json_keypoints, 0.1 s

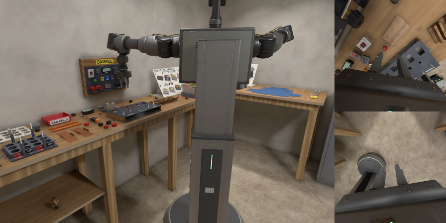R 500 -290 1033, 0 0 -100, 38 -92 0, 27. L 460 639 1028, 0 -1 -100, -4 -100 1, 39. Base. Camera -1092 121 1321, 95 11 -30, 11 -99 0
{"right": {"points": [500.4, -290.4, 1152.7, 491.5, -268.7, 1032.7, 509.3, -312.0, 1032.7]}, "left": {"points": [459.6, 639.8, 1148.3, 458.2, 609.7, 1028.4, 460.9, 668.5, 1028.1]}, "base": [0.0, 0.0, 0.000]}

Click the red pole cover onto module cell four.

{"right": {"points": [500.7, -290.4, 1152.4, 491.7, -268.6, 1032.5, 509.6, -311.9, 1032.4]}, "left": {"points": [442.9, 650.0, 1109.0, 441.2, 620.0, 989.2, 444.4, 678.8, 988.9]}, "base": [-0.1, 0.0, 0.000]}
